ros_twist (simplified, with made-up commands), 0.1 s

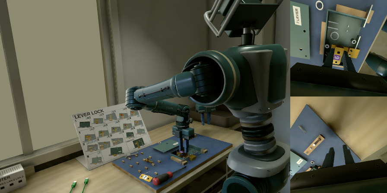R 406 -280 111, -1 0 -100, -50 -87 1, 26. L 340 13 57, 0 0 -100, -100 2 0, 26. Base. Camera -350 806 550, 76 -62 -19, -64 -77 -7

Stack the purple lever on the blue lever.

right_twist: {linear: {x: 0.000, y: 0.000, z: 0.000}, angular: {x: 0.00, y: 0.00, z: 0.00}}
right_gripper: {position: 0.026}
left_twist: {linear: {x: 0.000, y: 0.000, z: -0.020}, angular: {x: 0.08, y: -0.04, z: -0.01}}
left_gripper: {position: 0.017}
cmd_vel: {linear: {x: 0.000, y: 0.000}, angular: {z: 0.00}}
